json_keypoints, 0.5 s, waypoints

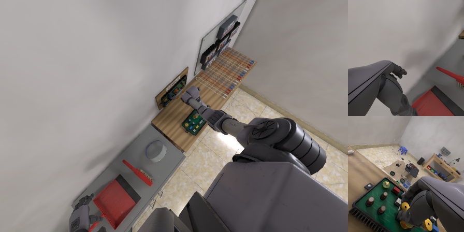R 299 -496 900, 0 0 -100, -100 -4 0, 18, tips 14 29 124, 22 61 126, 5 63 126, -12 43 56, -28 40 50. L 345 372 1114, 6 7 -100, -98 17 -5, 96, tips 15 12 123, 26 -105 124, 5 -106 125, -16 -106 122, -40 -102 103. Base. Camera 197 -42 1805, 24 -27 -93, -75 -66 0
{"right": {"points": [299.1, -495.1, 1019.7, 317.7, -494.7, 899.7, 279.7, -496.3, 899.8], "thumb": [14.5, 28.7, 124.4], "index": [21.6, 60.7, 125.7], "middle": [5.0, 62.8, 125.7], "ring": [-11.8, 42.8, 55.5], "little": [-27.7, 40.0, 50.4]}, "left": {"points": [337.9, 364.2, 1234.0, 287.7, 382.2, 1111.9, 401.9, 362.7, 1117.1], "thumb": [15.0, 12.0, 123.1], "index": [25.9, -105.4, 124.4], "middle": [5.0, -106.2, 125.3], "ring": [-16.1, -106.4, 121.7], "little": [-39.7, -102.0, 103.2]}, "base": [0.0, 0.0, 0.000]}

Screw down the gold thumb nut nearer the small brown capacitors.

{"right": {"points": [301.8, -495.6, 1019.7, 315.2, -474.8, 899.7, 287.9, -516.6, 899.8], "thumb": [13.9, 21.0, 124.5], "index": [22.8, 70.0, 125.8], "middle": [5.0, 69.7, 125.7], "ring": [-11.8, 41.8, 58.5], "little": [-27.7, 39.0, 53.4]}, "left": {"points": [337.7, 363.7, 1233.5, 287.5, 382.0, 1111.4, 401.8, 363.2, 1116.6]}, "base": [-0.1, 0.1, 0.000]}
